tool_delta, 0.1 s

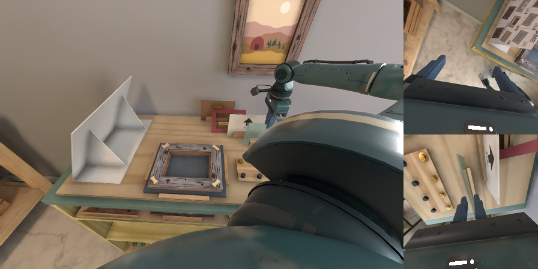R 273 385 491, 1 100 0, 6 0 100, 16. L -580 108 138, -7 94 33, 98 1 19, 110. Base. Head -45 42. Camera 523, 0 67 74, 100 0 0

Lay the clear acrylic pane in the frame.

R500500504500500500500 L500500500 B500500500 E501500
